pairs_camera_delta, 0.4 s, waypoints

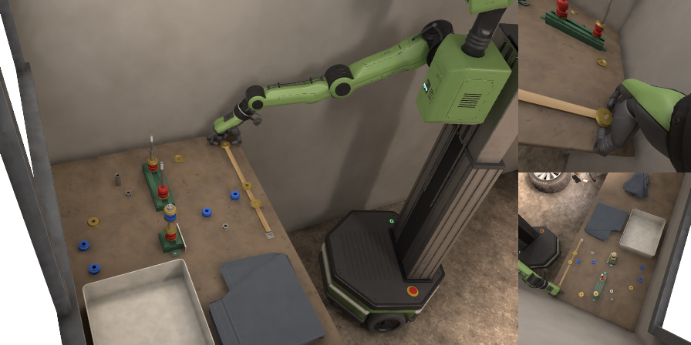R -122 -96 1867, -5 72 69, -99 4 -12, 30, tips 16 16 107, 16 78 108, 6 44 75, -10 40 66. Base. Camera 2109, 11 -68 -73

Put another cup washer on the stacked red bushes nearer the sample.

position x=+0 y=+0 z=+0 grip=-7 thumb thumb_x=+1 thumb_y=+6 thumb_z=-1 index index_x=+0 index_y=-3 index_z=+0 middle middle_x=+0 middle_y=+0 middle_z=-1 ring ring_x=+0 ring_y=+0 ring_z=-1 | base forward=+0 left=+0 turn_left=+0.0
